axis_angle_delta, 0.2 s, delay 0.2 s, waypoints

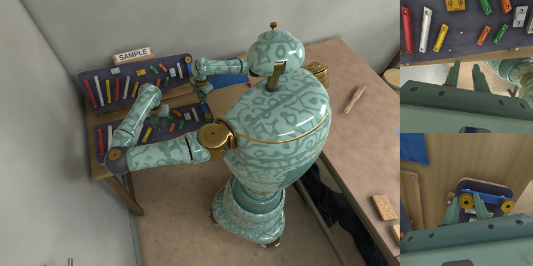R 444 40 113, 1 1 -100, -99 -14 -1, 30. L 388 310 172, 0 0 -100, -57 -82 0, 27. Base. Camera -284 503 1120, 47 -28 -84, -57 -82 -5

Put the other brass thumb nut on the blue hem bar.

right position: -0.2 0.2 -0.5; rotation: -0.07 -0.35 -0.93 0.1; gripper: 0.0
left position: 0.0 -0.1 -0.1; rotation: 0.70 0.71 0.00 0.3
base: 0.0 0.0 -0.1
